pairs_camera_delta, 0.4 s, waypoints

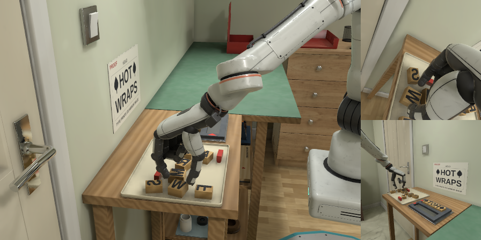R -6 133 868, 1 92 40, -91 -16 39, 26, tips 21 33 177, 22 99 178, 9 62 105, -14 57 94, -30 56 85. Base. Camera 1320, -1 -92 -39

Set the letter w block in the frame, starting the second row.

position x=+0 y=+23 z=+10 grip=-1 thumb thumb_x=+0 thumb_y=+0 thumb_z=-1 index index_x=+0 index_y=+0 index_z=+0 middle middle_x=+0 middle_y=+0 middle_z=+0 ring ring_x=+0 ring_y=+0 ring_z=+0 little little_x=+0 little_y=+0 little_z=+0
